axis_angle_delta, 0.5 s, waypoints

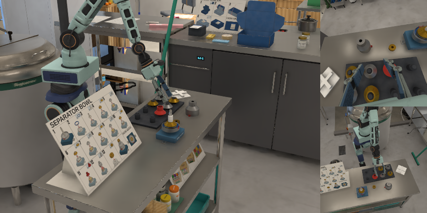R 549 -41 101, 53 -3 -85, -6 -100 0, 72. Base. Camera 965 -1818 864, -22 88 -41, 97 24 0

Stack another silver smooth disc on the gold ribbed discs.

position: -0.7 2.6 -2.4; rotation: 0.07 -0.14 0.99 1.8
base: 0.0 0.0 0.0
